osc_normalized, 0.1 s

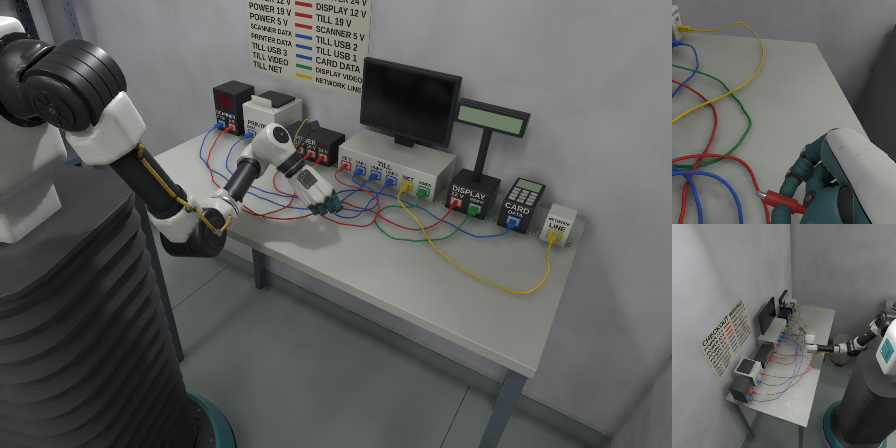R 418 -462 49, 35 -33 -88, -67 -74 1, 1, tips 18 34 107, 19 55 109, 7 45 63, -10 43 56, -22 42 51. Base. Camera -512 -660 695, 79 16 -59, 22 -97 3

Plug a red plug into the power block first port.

[-0.016, -0.002, 0.006, 0.002, -0.007, 0.000, 1.00, 0.000, 0.000, 0.000, 0.000, 0.000, 0.000, 0.000, 0.000, 0.000, 0.000, 0.000, 0.000, 0.000, 0.000, 0.000, 0.044, 0.016, 0.034]
